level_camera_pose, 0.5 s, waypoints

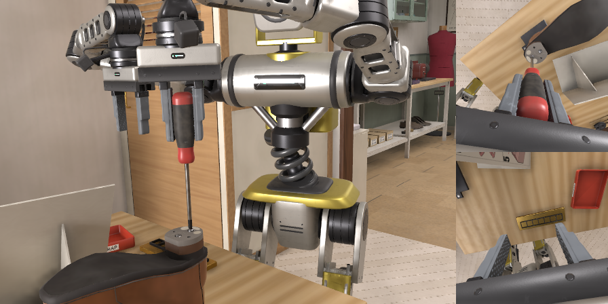R -200 138 908, 0 100 0, -73 0 69, 66. L -66 107 635, 0 100 0, -100 0 2, 29. Base. Camera 470, -1 21 98, 100 4 0
R450534477500600500427500569066 L483527409500600500400500502029 B500500500

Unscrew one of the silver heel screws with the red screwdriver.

L483528409500600500424500435000
